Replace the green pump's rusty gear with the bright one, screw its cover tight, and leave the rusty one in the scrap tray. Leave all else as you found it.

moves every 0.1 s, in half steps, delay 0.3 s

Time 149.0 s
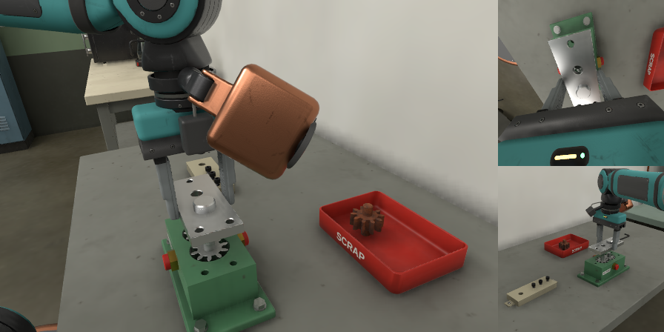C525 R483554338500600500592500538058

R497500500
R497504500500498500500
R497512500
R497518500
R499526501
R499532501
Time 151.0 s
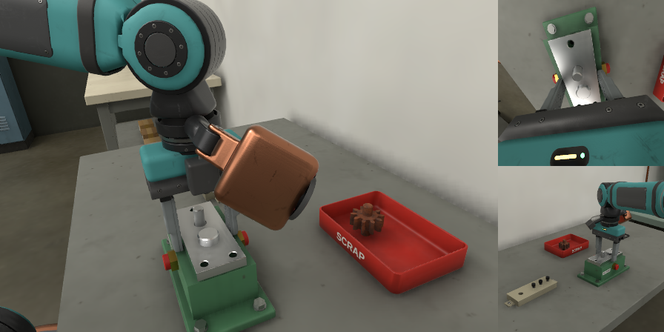C525 R483565338500600500592500539072

R497470500
R498444510
R496422528
R495426558500500500460
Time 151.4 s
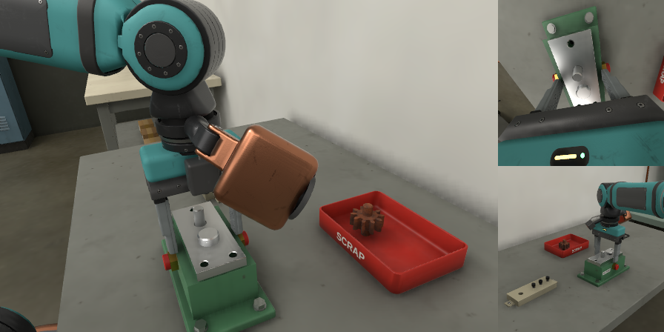C525 R483565338500600500592500539074

R493450592500500500460
R492480620501500501460
R492500636
R491508643
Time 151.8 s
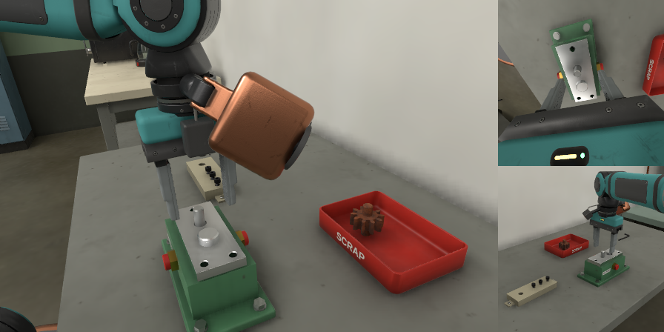C525 R483555343500600500592500539051

R491510643
R489512644
R489512644
R491522640
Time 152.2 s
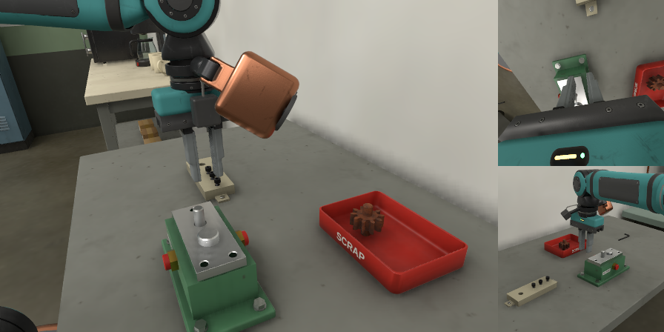C525 R482554363500600499592500539022

R491536631
R493552603
R495564566
R495558534
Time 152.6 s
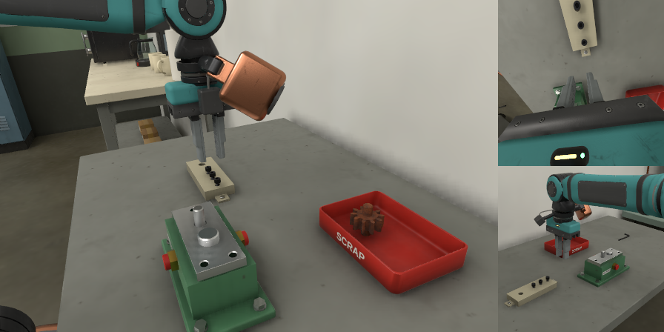C525 R481557385500600499592500539022

R498540513
R497518503501502499500
R497506500
hold
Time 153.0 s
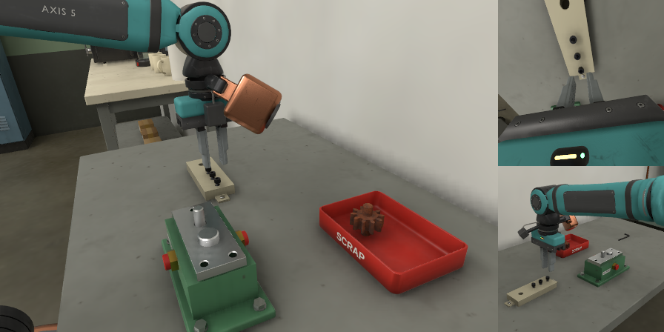C525 R481566396500600500592500539022

hold
hold
R500514500
R500528500
R500538500
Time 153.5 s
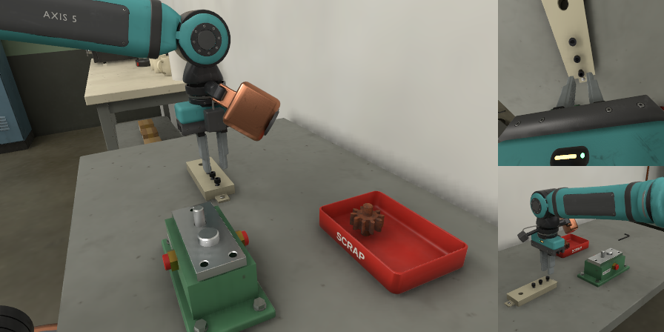C525 R480568396500600500592500538022

R499534499
R497522497
R499510499
hold
